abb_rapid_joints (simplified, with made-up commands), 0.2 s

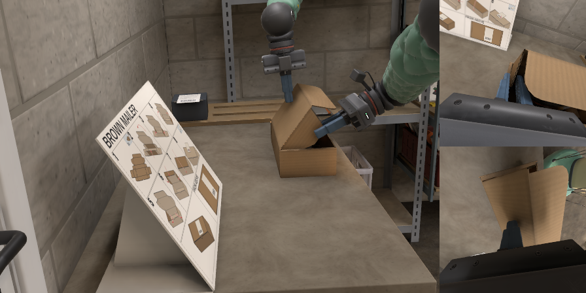R joints 97 38 -112 112 -84 68 -18, 680 -87 155, -10 11 -99, -99 2 11, 0. L joints 83 37 -122 133 -2 -93 117, 631 92 113, 89 1 -45, 2 -100 3, 14. Torso joints 757. Base. Camera 837 1195 463, 3 -95 -32, -100 -1 -6
T_ROB_R: MoveAbsJ [96.8,38.3,-111.8,111.8,-84.1,67.7,-18.3], v10, fine, tool0;
T_ROB_R: g_MoveTo 0.0;
T_ROB_L: MoveAbsJ [82.5,37.2,-122.0,133.2,-1.7,-92.7,117.4], v10, fine, tool0;
T_ROB_L: g_MoveTo 14.3;
Set_torso [757.0];
Set_base [0.0,0.0,0.0];

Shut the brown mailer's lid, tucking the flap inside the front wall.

T_ROB_R: MoveAbsJ [97.0,38.4,-111.7,112.0,-83.9,67.8,-18.4], v10, fine, tool0;
T_ROB_R: g_MoveTo 0.4;
T_ROB_L: MoveAbsJ [82.8,37.5,-121.9,135.6,-1.3,-94.6,117.1], v100, fine, tool0;
Set_torso [754.0];
